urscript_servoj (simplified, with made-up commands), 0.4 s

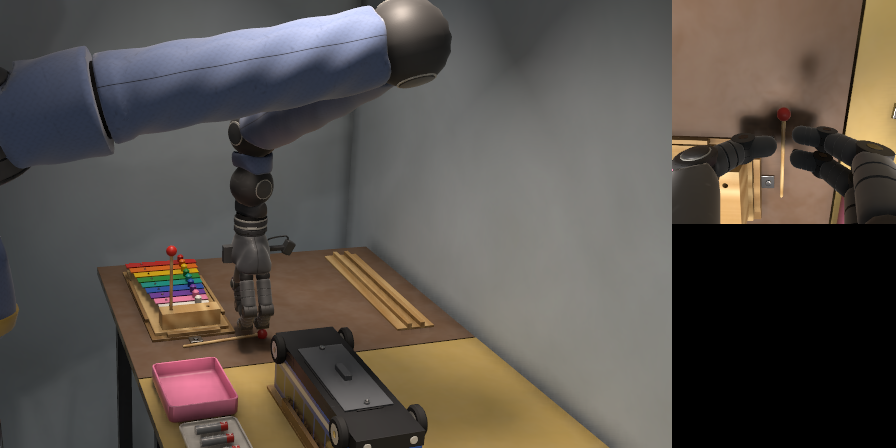R joints 108 38 -126 125 -62 -2 -69, 604 -192 38, 0 0 -100, -49 -87 0, 16, tips 0 -20 158, 15 18 160, -15 18 160. Torso joints 651. Base. Camera -455 -1258 719, 74 60 -31, 65 -76 6
servoj([1.8889, 0.6602, -2.1956, 2.1732, -1.0864, -0.0274, -1.1990])
rq_move(229)
set_thumb([0.000, -0.020, 0.158])
set_index([0.015, 0.018, 0.160])
set_middle([-0.015, 0.018, 0.160])
set_torso([0.651])
set_base([0.000, 0.000, 0.0000])

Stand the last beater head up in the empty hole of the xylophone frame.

servoj([1.8786, 0.6665, -2.1802, 2.1743, -1.0988, -0.0296, -1.2349])
set_base([0.000, 0.000, -0.0004])
